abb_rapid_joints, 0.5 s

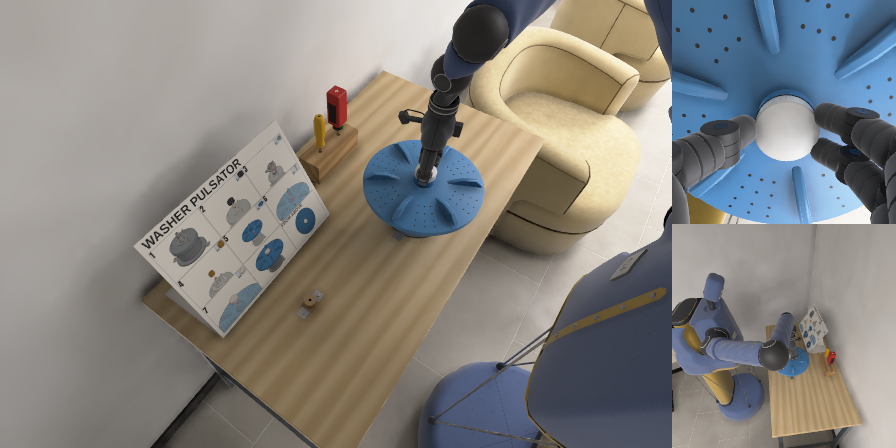R joints 127 39 -118 132 -68 19 -108, 572 -166 183, 0 1 -100, 31 -95 -1, 42, tips 0 -32 176, 15 32 178, -15 32 178. Torso joints 604. Base. Camera 334 503 940, 34 -45 -82, -80 -60 0
MoveAbsJ [127.1,38.6,-118.0,131.5,-68.5,18.8,-108.4], vmax, fine, tool0;
g_MoveTo 41.7;
Set_thumb [0.0,-32.1,176.3];
Set_index [15.2,31.8,177.8];
Set_middle [-15.2,32.4,177.7];
Set_torso [604.2];
Set_base [0.0,0.0,0.0];

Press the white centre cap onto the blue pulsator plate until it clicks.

MoveAbsJ [127.3,38.7,-117.9,131.8,-68.6,18.9,-108.2], vmax, fine, tool0;
g_MoveTo 46.4;
Set_thumb [0.0,-35.3,176.7];
Set_index [15.2,34.9,178.0];
Set_middle [-15.2,35.3,177.9];
Set_base [0.0,0.1,0.0];
